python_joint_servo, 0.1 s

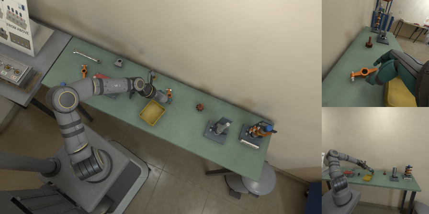R joints -62 51 -64 113 -2 26 123, 524 -61 46, 51 -6 -86, -12 -99 0, 24, tips 12 14 104, 12 65 105, 6 36 62. Torso joints 532. Base. Camera 138 -218 1084, 29 13 -95, 58 -81 6
arm.servo_j([-1.077, 0.881, -1.122, 1.969, -0.039, 0.456, 2.152])
arm.gripper.move(0.024)
arm.move_thumb(0.012, 0.014, 0.104)
arm.move_index(0.012, 0.065, 0.105)
arm.move_middle(0.006, 0.036, 0.062)
torso.move(0.532)
base.move(0.000, 0.000, 0.000)

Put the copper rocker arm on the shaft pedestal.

arm.servo_j([-0.990, 0.938, -1.052, 1.913, -0.025, 0.393, 2.133])
arm.gripper.move(0.021)
arm.move_thumb(0.012, 0.017, 0.104)
arm.move_index(0.012, 0.062, 0.105)
